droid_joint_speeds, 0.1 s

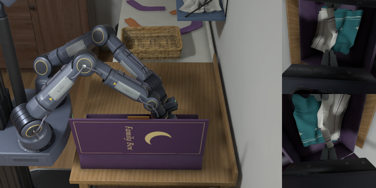R joints -35 61 -46 76 9 31 -84, 665 -166 89, 44 -17 -88, 90 0 45, 2. L joints -19 62 7 66 -41 36 -47, 666 -39 83, 44 -17 -88, -89 0 -45, 3. Torso joints 471. Base. Camera 593 -1491 1382, -4 79 -61, 100 4 -2

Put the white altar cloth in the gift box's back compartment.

[-0.02, 0.01, 0.01, 0.08, 0.00, -0.07, 0.02, 1.00, -0.01, -0.03, -0.01, 0.10, 0.00, -0.05, 0.05, 0.97, 0.000, 0.000, 0.000, 0.00]
